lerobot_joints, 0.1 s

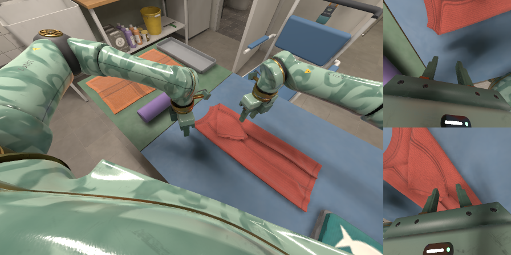R joints 92 25 -94 91 -126 101 -6, 505 -98 873, -4 1 -100, 66 -75 -3, 41. L joints 92 38 -99 123 110 -97 60, 378 127 869, -6 -2 -100, -82 -57 6, 44. Torso joints 283. Base. Camera 152 22 1302, 47 16 -87, 32 -95 0
{"right_j1.pos": 91.8, "right_j2.pos": 25.3, "right_j3.pos": -93.8, "right_j4.pos": 90.9, "right_j5.pos": -126.1, "right_j6.pos": 100.8, "right_j7.pos": -6.5, "right_grip.pos": 38, "left_j1.pos": 92.4, "left_j2.pos": 38.3, "left_j3.pos": -99.2, "left_j4.pos": 122.8, "left_j5.pos": 110.5, "left_j6.pos": -96.9, "left_j7.pos": 59.6, "left_grip.pos": 40, "t1.pos": 283.4, "forward.pos": 0.0, "left.pos": 0.0, "turn_left.pos": 0.0}

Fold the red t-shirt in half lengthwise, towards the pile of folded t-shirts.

{"right_j1.pos": 91.3, "right_j2.pos": 23.6, "right_j3.pos": -92.8, "right_j4.pos": 89.2, "right_j5.pos": -128.1, "right_j6.pos": 101.5, "right_j7.pos": 2.3, "right_grip.pos": 38, "left_j1.pos": 93.1, "left_j2.pos": 36.2, "left_j3.pos": -99.7, "left_j4.pos": 121.6, "left_j5.pos": 109.6, "left_j6.pos": -96.5, "left_j7.pos": 65.1, "left_grip.pos": 40, "t1.pos": 283.4, "forward.pos": 0.0, "left.pos": 0.0, "turn_left.pos": 0.0}
